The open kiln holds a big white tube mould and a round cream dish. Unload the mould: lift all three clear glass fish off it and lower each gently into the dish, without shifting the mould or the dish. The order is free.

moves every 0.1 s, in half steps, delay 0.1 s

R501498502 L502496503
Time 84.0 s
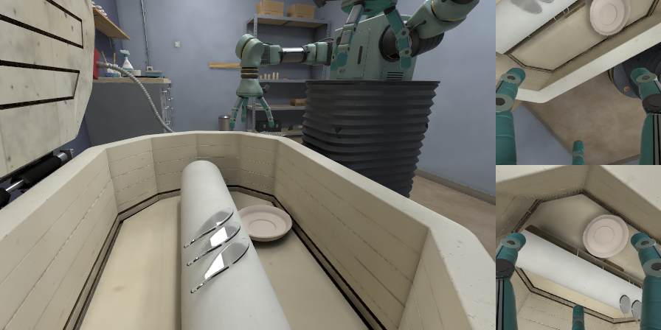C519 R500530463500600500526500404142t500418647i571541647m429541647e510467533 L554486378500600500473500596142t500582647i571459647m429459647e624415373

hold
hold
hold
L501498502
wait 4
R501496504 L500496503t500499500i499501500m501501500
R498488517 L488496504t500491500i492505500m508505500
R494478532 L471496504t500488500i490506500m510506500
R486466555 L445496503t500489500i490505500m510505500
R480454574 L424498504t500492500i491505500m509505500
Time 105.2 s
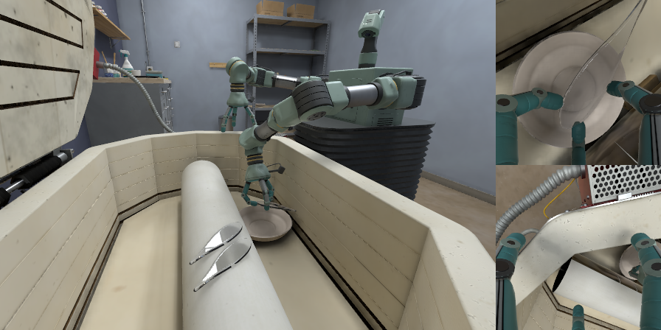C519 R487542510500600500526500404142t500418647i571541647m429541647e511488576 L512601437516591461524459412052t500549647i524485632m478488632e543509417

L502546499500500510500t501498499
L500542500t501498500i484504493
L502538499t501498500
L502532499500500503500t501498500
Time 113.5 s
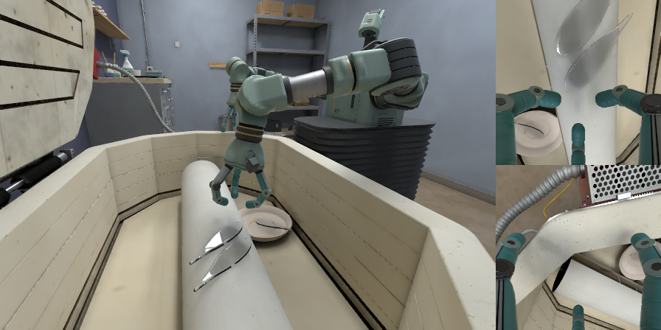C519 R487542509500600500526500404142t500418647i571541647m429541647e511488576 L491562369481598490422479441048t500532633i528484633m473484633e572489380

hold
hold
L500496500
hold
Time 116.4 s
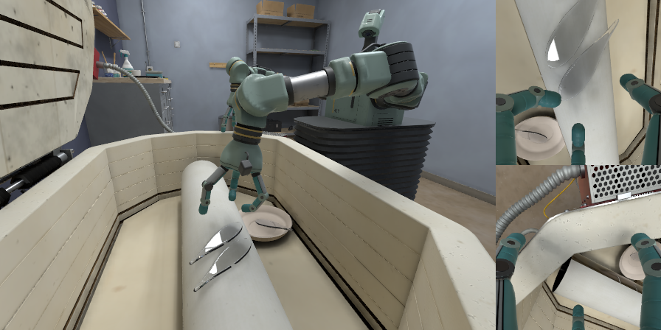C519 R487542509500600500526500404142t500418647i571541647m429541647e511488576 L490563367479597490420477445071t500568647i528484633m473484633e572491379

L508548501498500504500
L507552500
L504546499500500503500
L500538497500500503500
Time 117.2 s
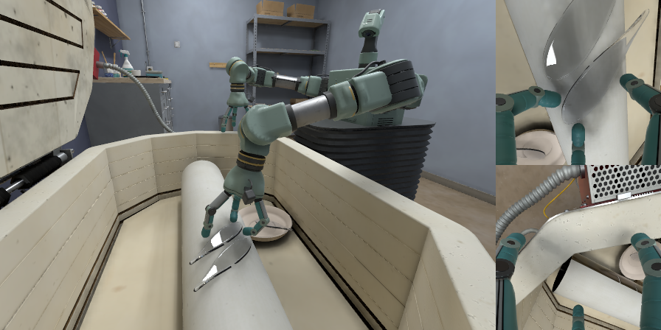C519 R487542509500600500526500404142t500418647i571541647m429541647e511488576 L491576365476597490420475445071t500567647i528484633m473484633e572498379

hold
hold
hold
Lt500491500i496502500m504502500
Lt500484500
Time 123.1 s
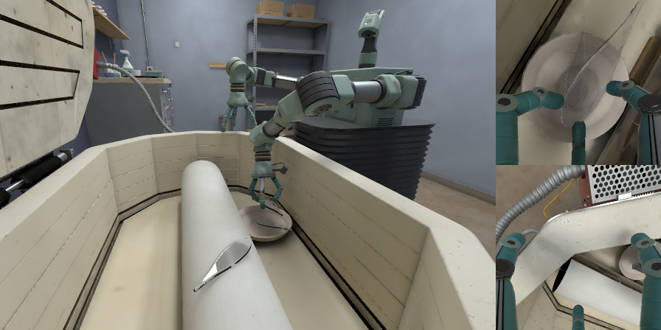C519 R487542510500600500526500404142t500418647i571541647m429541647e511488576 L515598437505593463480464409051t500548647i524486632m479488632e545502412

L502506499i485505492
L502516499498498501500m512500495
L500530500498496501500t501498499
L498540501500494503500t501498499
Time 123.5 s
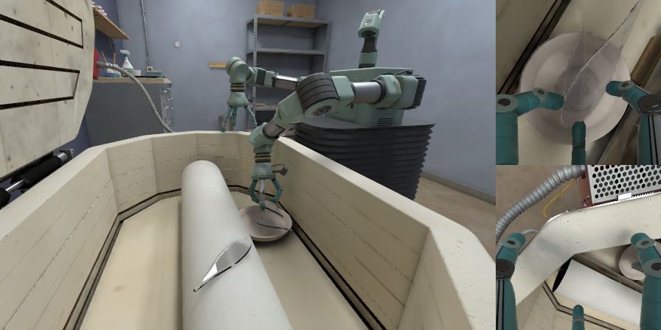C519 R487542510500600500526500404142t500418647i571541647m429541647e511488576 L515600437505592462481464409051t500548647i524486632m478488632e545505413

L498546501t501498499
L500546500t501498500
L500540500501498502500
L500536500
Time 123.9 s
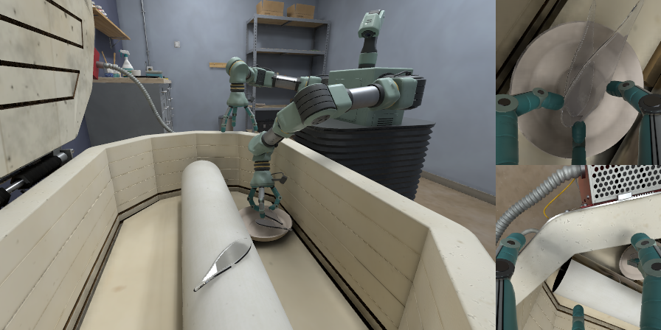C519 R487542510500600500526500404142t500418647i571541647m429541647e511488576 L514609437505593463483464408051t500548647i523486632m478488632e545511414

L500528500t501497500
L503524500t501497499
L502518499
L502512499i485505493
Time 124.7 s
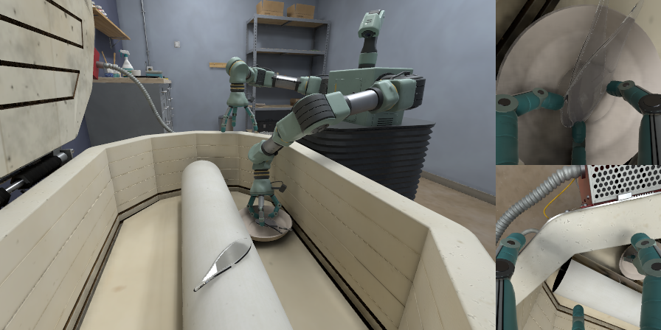C519 R487542510500600500526500404142t500418647i571541647m429541647e511488576 L514615437505593463484464408051t500548647i523486632m479488631e545516415

Lt501498500
Lt501497500
Lt501502500i489502496m508499497
Lt501504500i492501497m505498498
Lt501506500i494501498m503498499
Lt500506500i496501499m502498500
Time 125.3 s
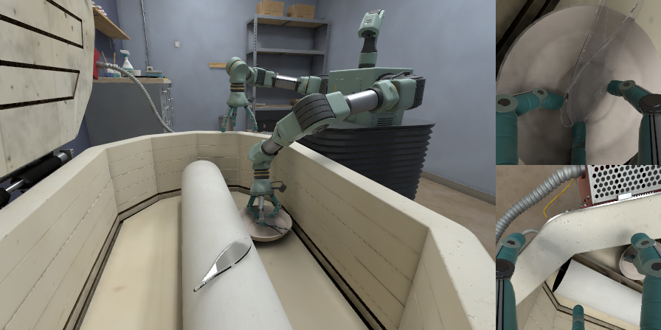C519 R487542510500600500526500404142t500418647i571541647m429541647e511488576 L514615437505593463484464408053t500550647i523485632m478488631e545516415

Lt500505500i497501499m502499500
Li499502499m501500499
Lm501500499
Lt500501500i499501499
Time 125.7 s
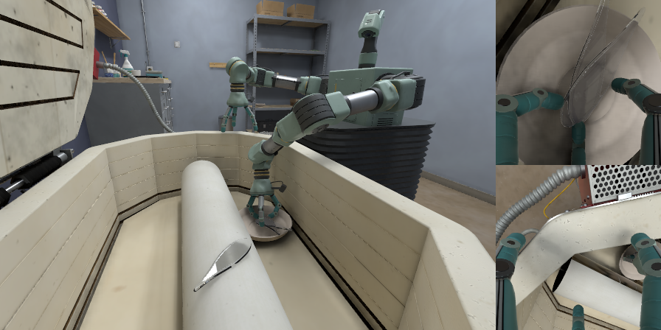C519 R487542510500600500526500404142t500418647i571541647m429541647e511488576 L514615437505593463484464408059t500557647i524486632m476487632e545516415

Lt500501500m501500500
Li499500500
Lt500501500
Lm501500500
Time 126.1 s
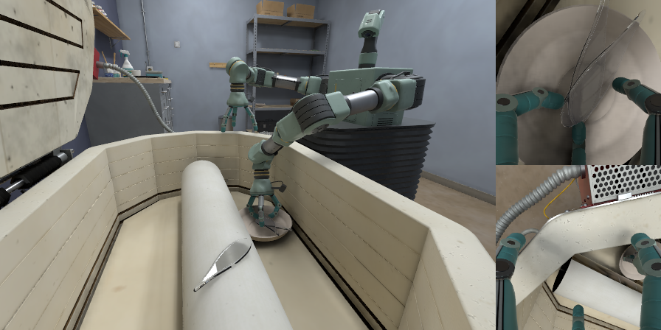C519 R487542510500600500526500404142t500418647i571541647m429541647e511488576 L514615437505593463484464408060t500558647i524486632m476487633e545516415

Li501500500m499500500
Li501499501m499499501
hold
Li501499501m499498501
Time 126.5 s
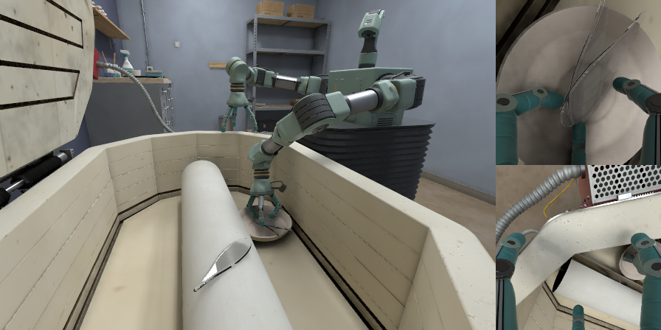C519 R487542510500600500526500404142t500418647i571541647m429541647e511488576 L514615437505593463484464408061t500558647i525486633m475486633e545516415

L502498499i502499501
Li500500501
Lm501500501
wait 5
L503496500
L503490500
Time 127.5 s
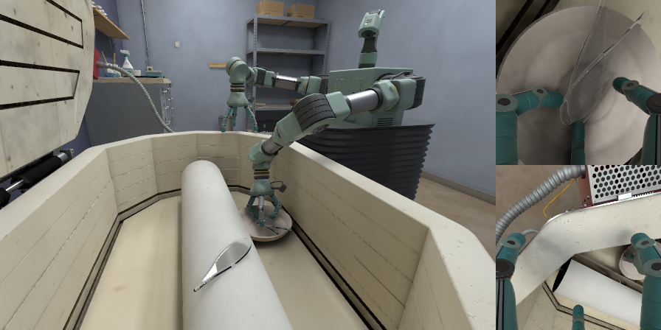C519 R487542510500600500526500404142t500418647i571541647m429541647e511488576 L514615437505593463484464408062t500558647i525485634m475485635e545516415

L503482500
L506472501
L508466501
L508464501
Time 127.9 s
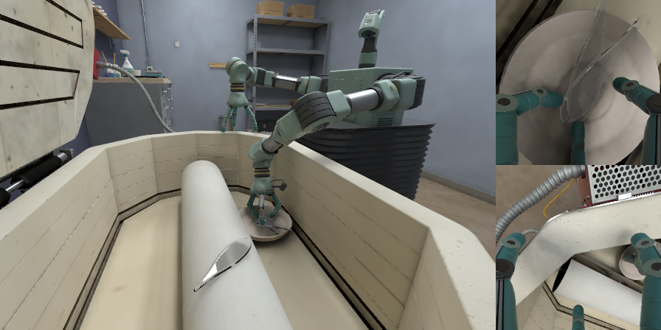C519 R487542510500600500526500404142t500418647i571541647m429541647e511488576 L514612437505593463484464408062t500558647i525485634m475485635e545513414

L508468501
L506478501
hold
hold
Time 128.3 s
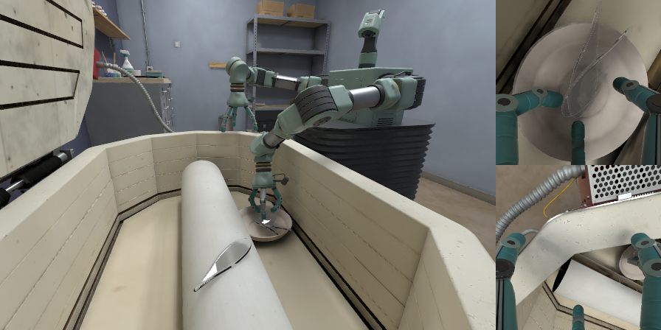C519 R487542510500600500526500404142t500418647i571541647m429541647e511488576 L516607437505593463484464408062t500558647i525485634m475485635e545510413

hold
L501484502t500492499i512493510m487493510
L503466500t500494500i520489513m480489512
L504438502i518490510
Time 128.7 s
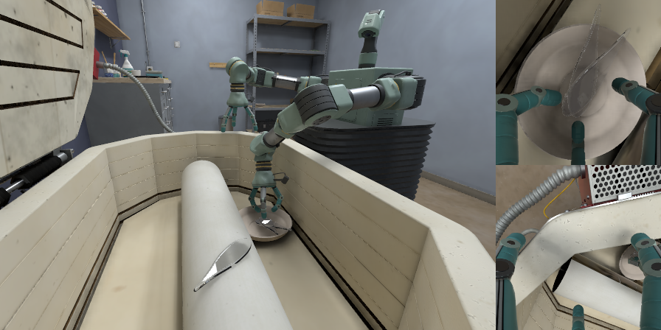C519 R487542510500600500526500404142t500418647i571541647m429541647e511488576 L516605438505593463484464408073t500553646i535480643m465480643e545509413

L506418501t500499500m489494504
L506402501
L506398501
L506404501
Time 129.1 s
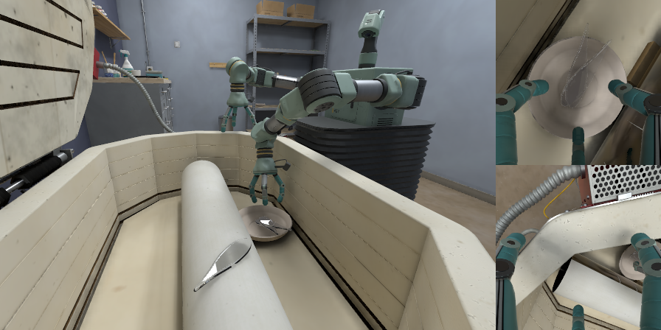C519 R487542510500600500526500404142t500418647i571541647m429541647e511488576 L516593438505593463484464408088t500552647i545474646m455474647e546501411

L506418501
L503438500
L503456500
L503474500
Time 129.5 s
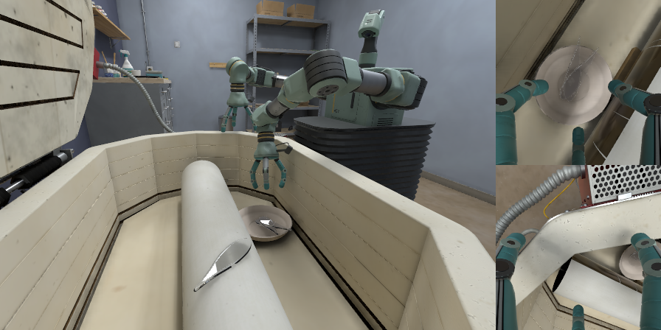C519 R487542510500600500526500404142t500418647i571541647m429541647e511488576 L517579438505593463484464408088t500552646i545474646m455474647e548489409

hold
hold
hold
L499490488500502500500t500496500i496502500m503502499
L495480476503506500500t500488495i489506495m510506496
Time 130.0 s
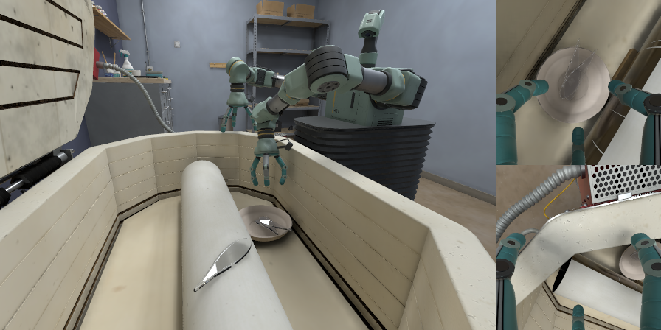C519 R487542510500600500526500404142t500418647i571541647m429541647e511488576 L517577438505593463484464408088t500552646i545474646m455474647e548488408

L490466450504514502500m510506495e527468465
L486456428507520502500t500489492i489506491m511506492e541462447
L480454403508526501500t500494494i495503494m506503494
L475456386511530502500t500495494i496502494m504503494
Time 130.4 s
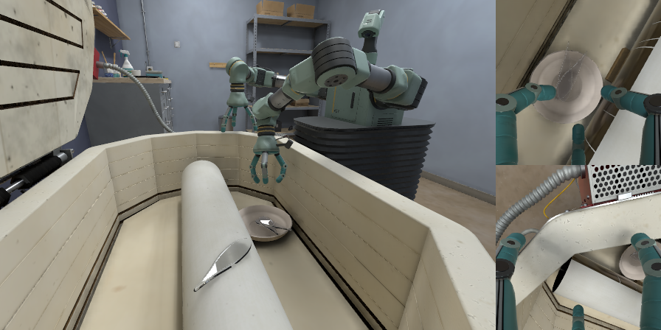C519 R487542510500600500526500404142t500418647i571541647m429541647e511488576 L515572429501594465476466409060t500538640i532481639m467481640e554482400

L474464375510534503500i497502494m504502494
L473472370508536504500i497502496
L475478369508538504500t500499499m502501497
L472482369508538504500t500498498
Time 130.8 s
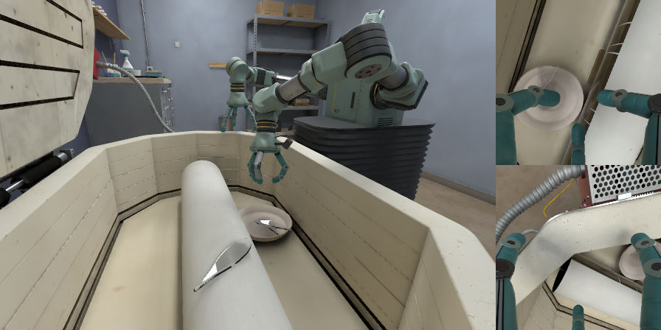C519 R487542510500600500526500404142t500418647i571541647m429541647e511488576 L510567411495595471461471413051t500534635i528484633m471483634e564480389

L474486367506536505500t500497500i498501499m502501499
L473488366506536508500t500497501i494503497m506504497
L474488367506538508500t500500499i501500500m500500499
L472486369504538509500i502499501
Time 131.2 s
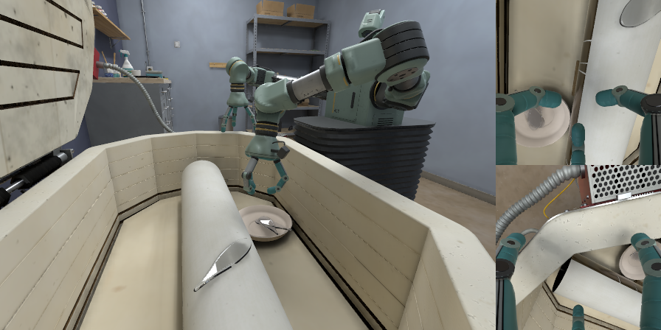C519 R487542509500600500526500404142t500418647i571541647m429541647e511488576 L505565385486597478441474423044t500532635i525485631m475486632e577483377

L473486373503536508500t500501498m497498501
L475488379502534509500t500500499
L479488394500530507500
L483490410500526507500
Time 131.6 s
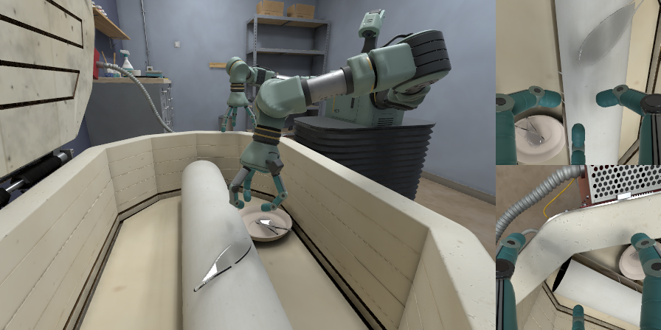C519 R487542509500600500526500404142t500418647i571541647m429541647e511488576 L500563366478596484429474435048t500532633i528484633m473484632e581487374

L487490435499520506500
L491494454499514506500
L494494475
L499496488
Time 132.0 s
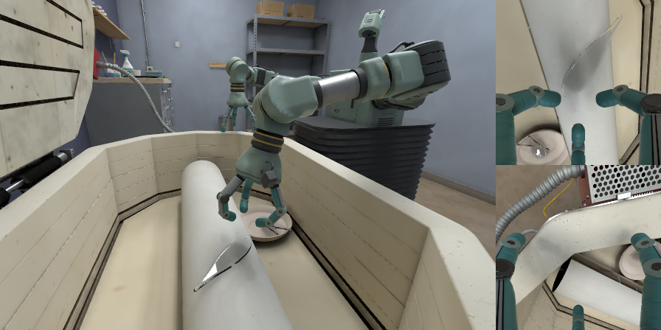C519 R487542509500600500526500404142t500418647i571541647m429541647e511488576 L497562352473596488422471445048t500532633i528484633m473484632e581491373

L500496497498502501500
L501496502
hold
hold
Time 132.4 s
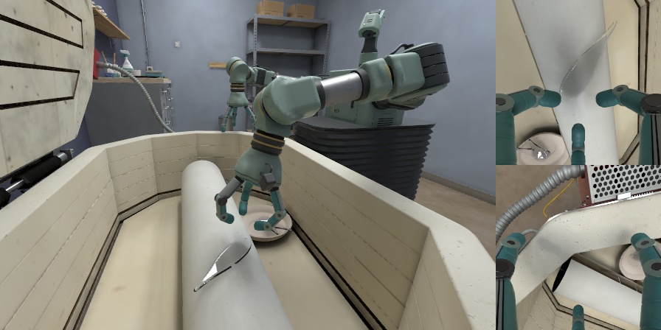C519 R487542509500600500526500404142t500418647i571541647m429541647e511488576 L497562351472595488421470446048t500532633i528484633m473484632e581491373

hold
hold
L501494504
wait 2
L502496503
hold
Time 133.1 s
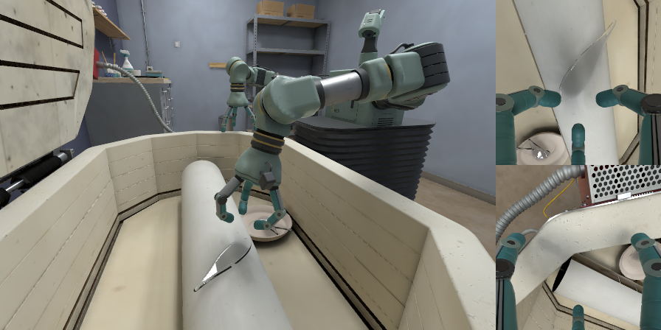C519 R487542509500600500526500404142t500418647i571541647m429541647e511488576 L497562352472595488421470446048t500532633i528484633m473484632e581491373

hold
Lt500511505
Lt500519508
Lt500519507
Lt500514505
Lt500508503
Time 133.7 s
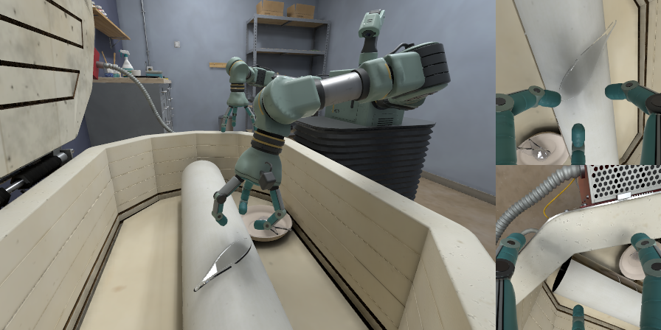C519 R487542509500600500526500404142t500418647i571541647m429541647e511488576 L497562352472595488421470446060t500551641i528484633m473484632e581491373

Lt500506503
Lt500505503
Lt500506503
Lt500507502
Lt500507502
Lt500505501
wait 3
L502508503
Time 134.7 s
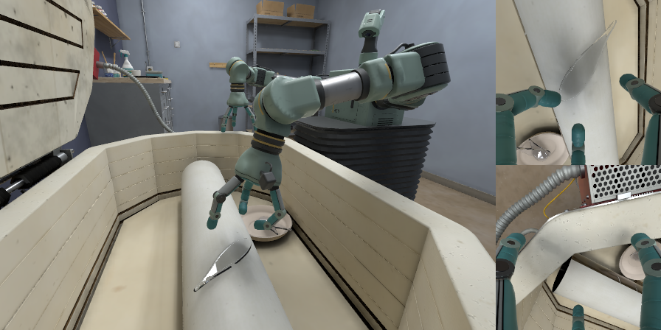C519 R487542509500600500526500404142t500418647i571541647m429541647e511488576 L497562352472595488421470446071t500567647i528484633m473484632e581491373

L501522502502498499500
L500538503
L498548501502498499500
L498552501
